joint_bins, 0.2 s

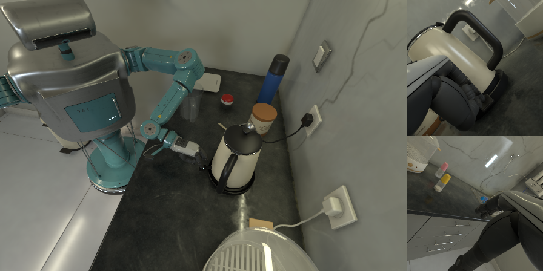R joints 140 80 -78 125 80 -83 45, 499 -341 1109, 35 0 -94, 94 0 35, 96, tips 15 -12 123, 21 106 124, 4 106 125. L joints 125 26 -124 106 35 -96 123, 664 231 895, 47 34 -82, -66 -48 -57, 0, tips 21 -44 81, 17 -47 124, 6 -43 75. Torso joints 152. Camera 931 -10 1498, -48 42 -77, 59 81 8

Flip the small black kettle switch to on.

128 128 128 128 128 128 128 255 128 128 128 128 128 128 128 128 128 126 128 127 127 126 128 129 0 128 128 128 128 128 128 128 128 128 128
